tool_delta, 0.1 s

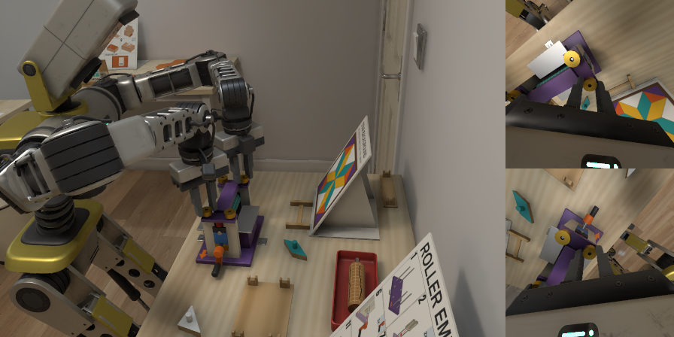R -145 512 757, 0 100 0, -82 0 -57, 24. L -67 512 884, 0 100 0, 82 0 57, 24. Base. Camera 1456, -4 49 87, 100 8 0

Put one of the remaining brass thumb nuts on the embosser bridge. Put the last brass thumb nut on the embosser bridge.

R500500502500500464515 L501499501500500464515
